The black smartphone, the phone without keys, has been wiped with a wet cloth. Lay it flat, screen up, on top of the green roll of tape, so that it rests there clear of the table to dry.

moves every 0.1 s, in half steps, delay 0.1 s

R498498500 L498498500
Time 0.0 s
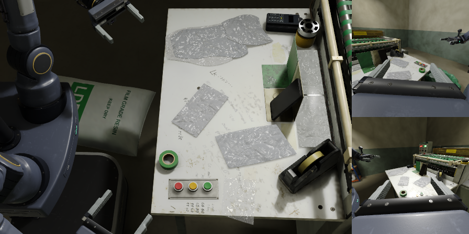C558 R460737336554507584584495446110e386676319 L450738476565507424424504435110e377670492

L516504493502500500500
L544514481506500501500
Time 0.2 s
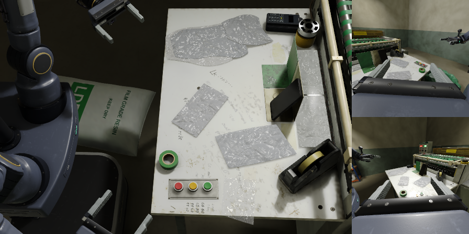C558 R461737336554507584584495446110e386676319 L450738476565507424424504435110e377670492

L572522472514500502500
L587528465519498505500
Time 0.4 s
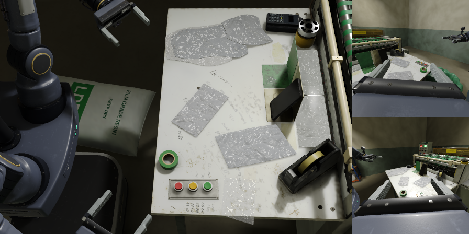C558 R460737336554507584584495446110e386676319 L456740473565509424424505435110e378671494

L598532460523496506500
L602532461523492508500
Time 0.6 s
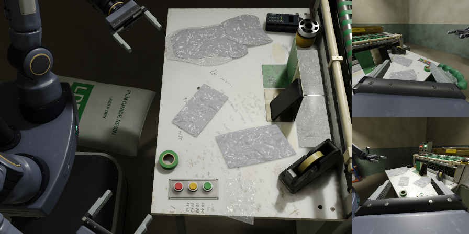C558 R461737336554507584584495446110e386676319 L467744469565517426424509436110e381672496

L600532463521490508500
L600532461521486510500
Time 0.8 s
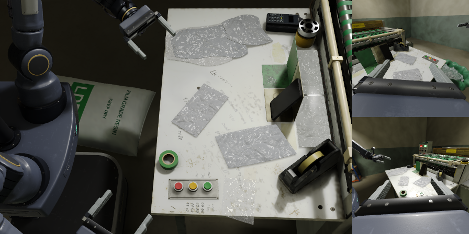C558 R461737336554507584584495446110e386676319 L477747465566524429425512434110e386674498

L604532463519484509500
L604532463516482511500
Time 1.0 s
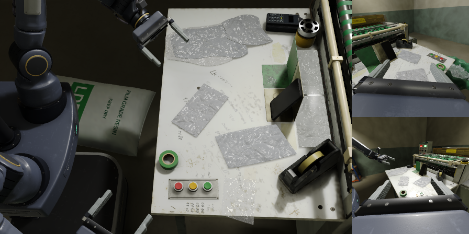C558 R461737336554507584584495446110e386676319 L488751460568532434428514432110e392676499

L604534465514480513500
L604532465512476512500
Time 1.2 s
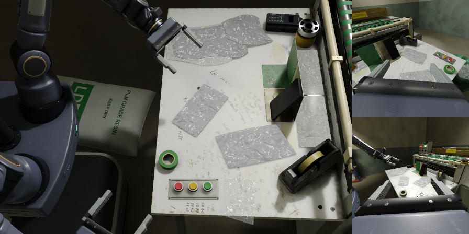C558 R461737336554507584584495446110e386676319 L500755457571538440432515428110e399678500

L601532467512474514500
L601532469509472516500
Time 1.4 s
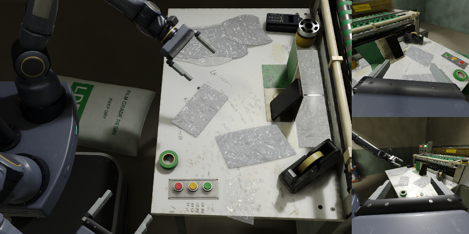C558 R461737336554507584584495446110e386676319 L511758453574544448437515423110e407681499

L604532472507468516500
L603534471505466517500
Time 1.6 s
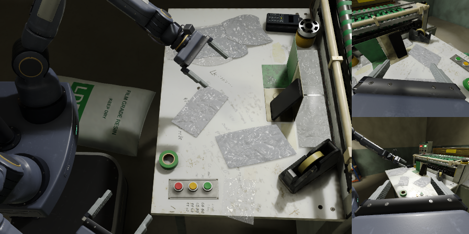C558 R461737336554507584584495446110e386676319 L522762449576550457445514418110e415685496

L596532472505464517500
L594530476501464518500
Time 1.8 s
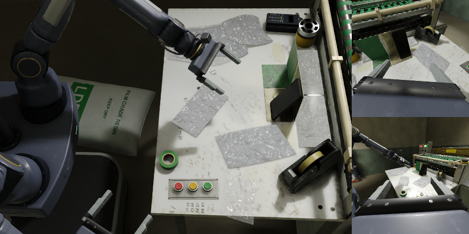C558 R461737336554507584584495446110e386676319 L532766446577555468454512412110e424689493

L587528481499464518500
L582532486495462517500
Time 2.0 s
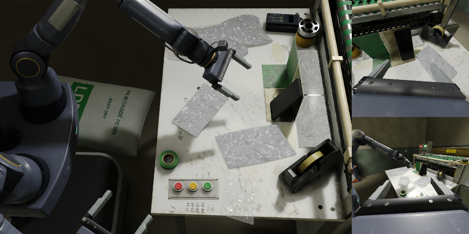C558 R461737336554507584584495446110e385676319 L542770443576561477465509407110e432695488

L574528485493462515500
L565528487492462513500
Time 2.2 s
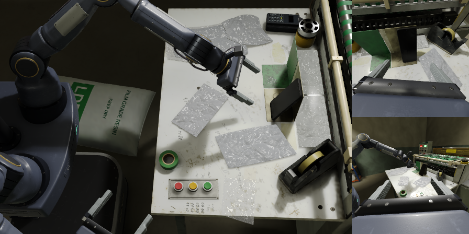C558 R461737336554507584584495446110e385676319 L550773441574565486477506403110e440702483

L559526490492468511500
L554526495495478507500
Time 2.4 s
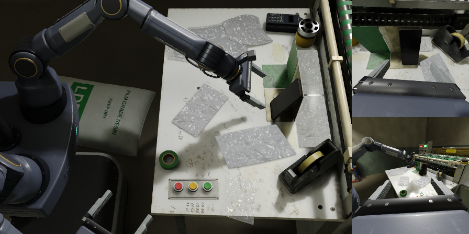C558 R461737336554507584584495446110e385676319 L557776440572569494490502401110e446709476

L539520499497488504500
L516508499
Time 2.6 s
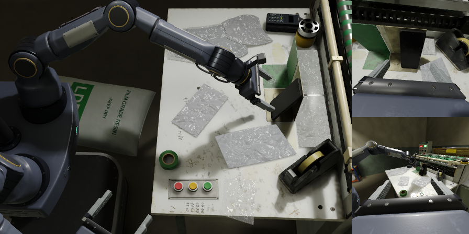C558 R461737336554507584584495446110e385676319 L563779439571571498497500400110e450716471

hold
L498498502
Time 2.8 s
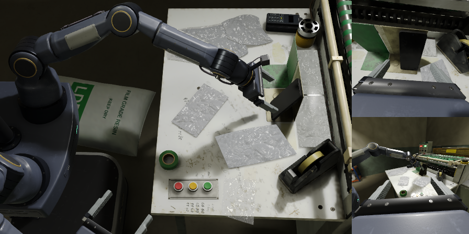C558 R461737336554507584584495446110e385676319 L564780439571571498498500400110e451719469

hold
hold
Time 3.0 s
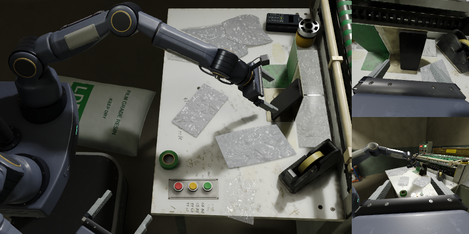C558 R460737336554507584584495446110e385676319 L564780439571571498497500400110e451719469

hold
L495498503
hold
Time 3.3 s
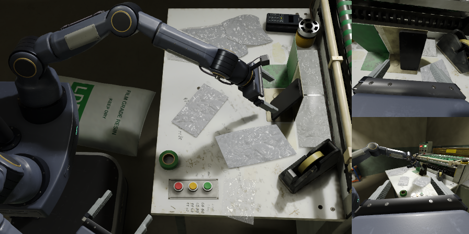C558 R461737336554507584584495446110e385676319 L564780439571571498497500400110e451719469

hold
L498498502
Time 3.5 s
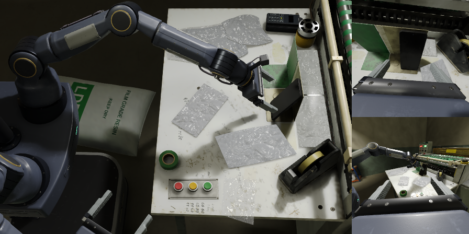C558 R461737336554507584584495446110e385676319 L563780439571571498497500400110e451719469

hold
L502500500
L516510501
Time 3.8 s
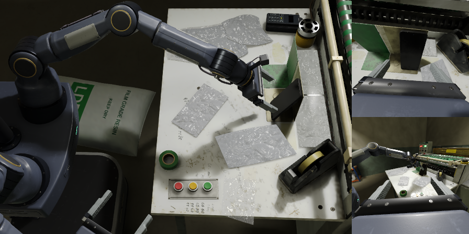C558 R461737336554507584584495446110e385676319 L564780439571571498497500400110e451719470

L531522499
L541530499
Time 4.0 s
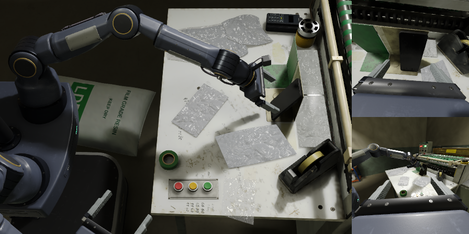C558 R460737336554507584584495446110e385676319 L566782439571571498497500400110e452721469

L543530497
L537526498
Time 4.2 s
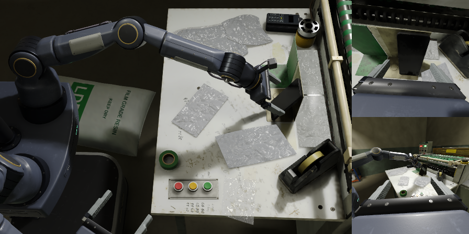C558 R461737336554507584584495446110e385676319 L571785439571571498497500400110e455729465

L526520501
L512508502
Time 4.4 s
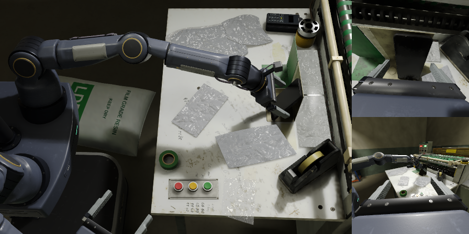C558 R461737336554507584584495446110e385676319 L575788438570571498497500400110e456738459

L502500502500500498500
hold
